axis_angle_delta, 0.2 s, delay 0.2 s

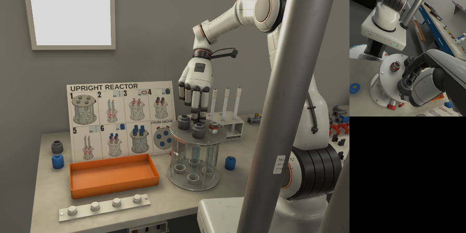R 497 121 224, -1 -1 -100, -94 35 0, 32, tips 21 40 176, 34 93 178, 9 94 177, -15 61 79, -31 60 72. Base. Camera -405 374 642, 89 -16 -42, -15 -99 7

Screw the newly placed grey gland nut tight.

position: 0.0 0.0 -0.1; rotation: 0.31 -0.59 -0.74 0.5; gripper: 3.1; thumb: 0.0 -0.1 0.0; index: -0.1 0.1 0.0; middle: 0.0 0.1 0.0; ring: 0.0 0.1 0.0; little: 0.1 0.0 0.0
